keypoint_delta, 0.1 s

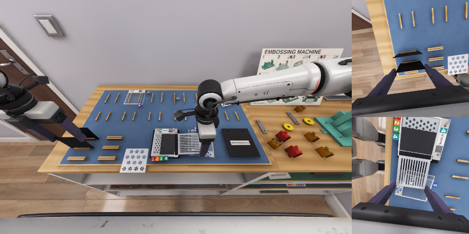R 107 457 242, 7 100 0, 0 0 100, 99. L -408 388 223, 0 100 0, 100 0 1, 99. Base. Head 0 50. Camera 1352, 0 77 64, 100 0 0

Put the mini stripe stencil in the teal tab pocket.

R493502500499500504500500495 L516484500496500500505499500 B500500500 E501500
